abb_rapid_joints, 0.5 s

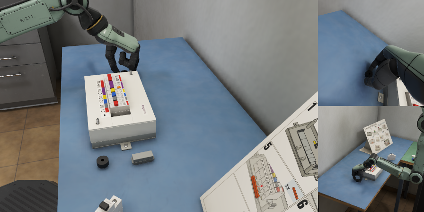R joints 41 -7 112 -9 -69 14, 414 -304 20, -1 0 -100, 58 -81 0, 14, tips 19 32 149, 21 76 150, 8 54 75, -13 51 67. Torso joints 741. Base. Camera -196 -732 451, 71 35 -61, 46 -89 3
MoveAbsJ [41.0,-6.8,112.0,-8.7,-69.5,13.6], vmax, fine, tool0;
g_MoveTo 14.1;
Set_thumb [19.3,31.9,148.9];
Set_index [21.0,76.3,150.3];
Set_middle [8.4,53.9,75.5];
Set_ring [-13.4,51.5,67.3];
Set_torso [740.6];
Set_base [0.0,0.0,0.0];

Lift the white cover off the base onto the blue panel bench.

MoveAbsJ [41.0,-6.1,115.8,-8.5,-73.8,12.9], vmax, fine, tool0;
g_MoveTo 19.2;
Set_thumb [19.2,30.2,148.9];
Set_index [19.8,82.9,150.4];
Set_middle [7.4,53.8,85.5];
Set_ring [-13.4,49.3,78.7];
